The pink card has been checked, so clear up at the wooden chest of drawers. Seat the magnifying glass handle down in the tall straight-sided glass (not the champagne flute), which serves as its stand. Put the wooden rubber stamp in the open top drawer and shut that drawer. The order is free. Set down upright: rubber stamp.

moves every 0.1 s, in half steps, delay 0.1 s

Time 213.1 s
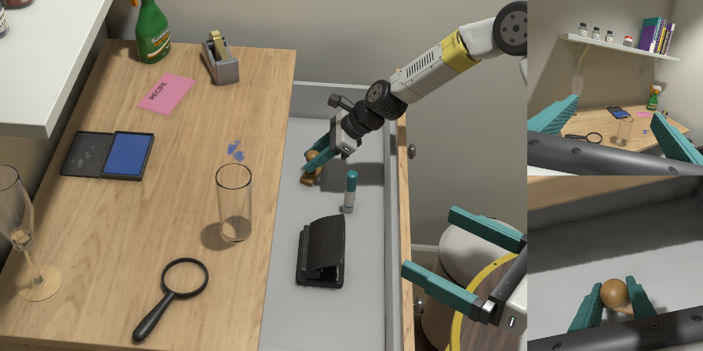C546 R523819563437578505507500600034e625704538 L551686394422507563563505578110e689684372

hold
hold
R501498498
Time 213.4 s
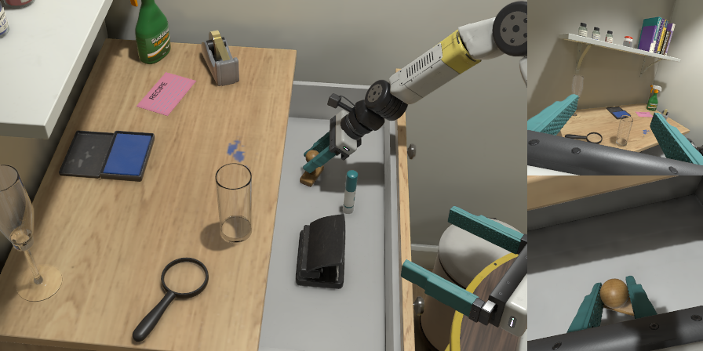C546 R523819563437578505507500600034e625704538 L551686394422507563563505578110e689684372

hold
hold
hold
R501498498500500500530
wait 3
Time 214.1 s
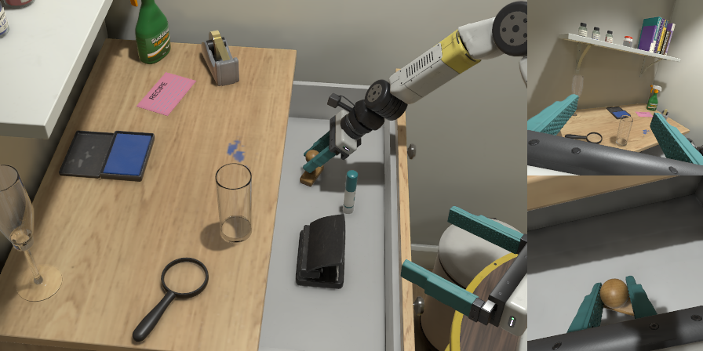C546 R523819563437578505507500600034e624704538 L551686394422507563563505578110e689684372

hold
hold
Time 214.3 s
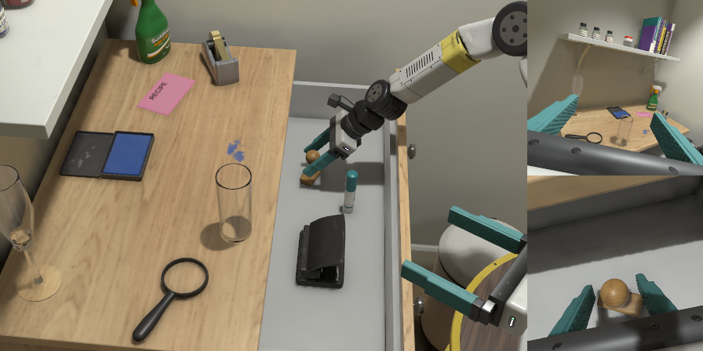C546 R523819563437578505507500600064e624704538 L551686394422507563563505578110e689684372

R503488497
R504464495
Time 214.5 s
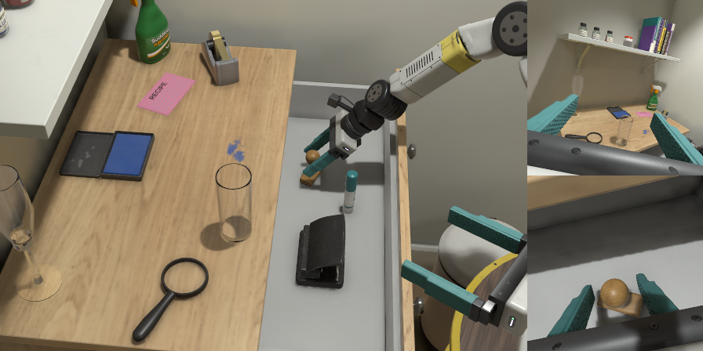C546 R523819563437578504507500600064e624704538 L551686394422507563563505578110e689684372

R509436495
R518410491
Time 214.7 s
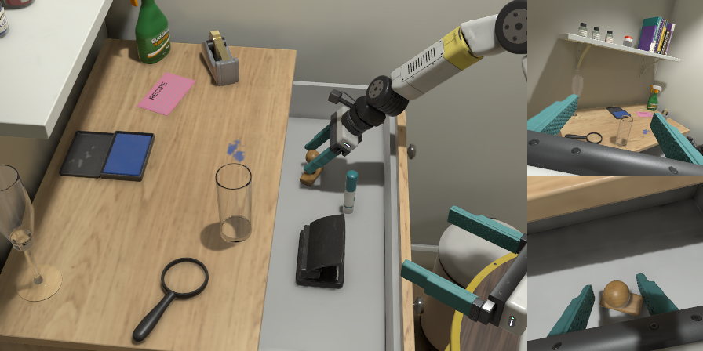C546 R524814563437578504507500600064e625701536 L551686394422507562563505578110e689684372

R528398485500500497500
R540398476499502492500
